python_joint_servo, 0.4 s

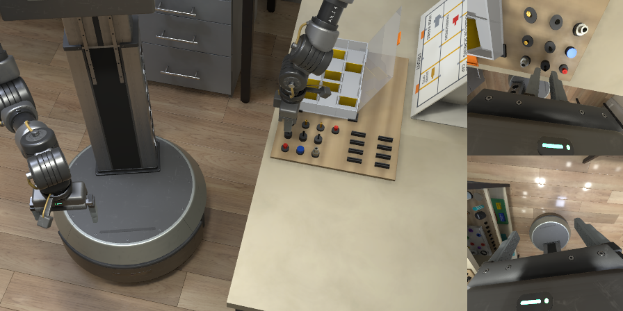R joints 25 -10 -26 86 7 -113 21, 519 -52 157, 0 0 -100, 0 -100 0, 110. L joints 30 82 -89 113 -35 -26 0, 214 507 65, 0 0 -100, 95 -30 0, 20. Torso joints 890. Base. Camera 1341 258 1554, -57 5 -82, 8 100 1
right.servo_j([0.439, -0.169, -0.446, 1.508, 0.116, -1.977, 0.366])
right.gripper.move(0.110)
left.servo_j([0.532, 1.439, -1.554, 1.978, -0.617, -0.455, -0.006])
left.gripper.move(0.020)
torso.move(0.890)
base.move(0.000, 0.000, 0.000)

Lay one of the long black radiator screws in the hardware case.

left.servo_j([0.511, 1.410, -1.563, 1.931, -0.579, -0.448, -0.030])
